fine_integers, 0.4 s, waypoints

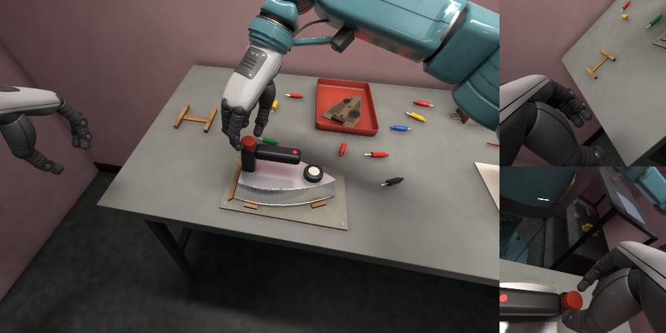R 500 -37 932, -1 0 -100, -65 76 0, 18, tips 15 24 124, 15 70 125, 7 44 74. L 485 245 940, 0 0 -100, -94 33 0, 38, tips 15 -20 124, 23 -73 125, 6 -73 126. Base. Camera 211 -8 1208, 63 -7 -77, -10 -99 0
49987,-3664,93250,10833,-29424,-17,1772,1450,2432,12415,1495,7020,12520,665,4388,7389,48495,24520,94021,-18176,25549,21,3793,1500,-2012,12411,2333,-7269,12544,618,-7341,12557,0,0,0

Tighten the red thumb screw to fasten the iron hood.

49952,-3603,93243,22267,-22198,112,1768,1450,2441,12416,1489,7025,12571,661,4399,7411,48478,24539,94020,-18178,25558,3,3816,1518,-2019,12413,2337,-7272,12542,550,-7306,12555,-11,-10,0
